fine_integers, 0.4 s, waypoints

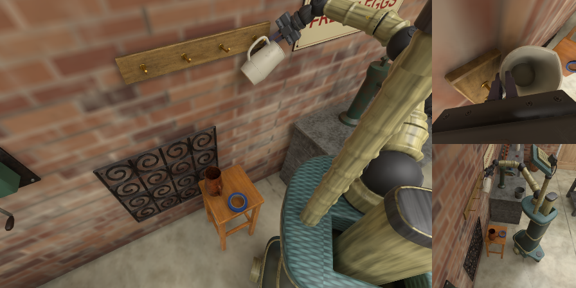R 592 391 1327, -1 74 -68, -16 -67 -73, 8. Camera -334 294 1706, 62 25 -75, 32 -94 -5
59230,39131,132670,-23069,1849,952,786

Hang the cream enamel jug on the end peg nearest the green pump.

59281,39044,132533,-23070,1850,954,3186
